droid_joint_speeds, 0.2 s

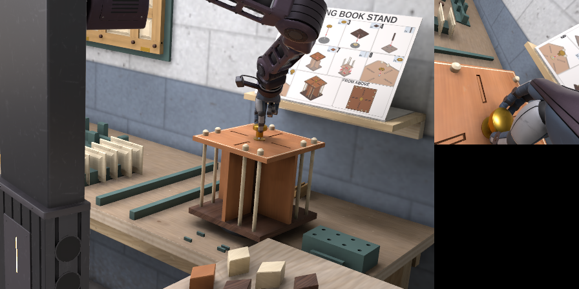R joints 69 45 -108 99 46 -27 32, 472 -96 285, 0 0 -100, 68 73 0, 31, tips 12 17 105, 20 60 106, 5 61 105, -8 35 47, -18 35 43. Torso joints 923. Base. Camera -729 -1256 696, 65 71 -27, 75 -66 6

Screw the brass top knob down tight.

[-0.40, 0.06, 0.49, 0.19, -0.65, -0.53, 0.79, 0.80, 0.000, 0.000, 0.000, 0.000, 0.000, 0.000, 0.000, 0.000, 0.000, 0.000, 0.000, 0.000, 0.000, 0.000, 0.000, 0.000, 0.000, 0.000, 0.00]
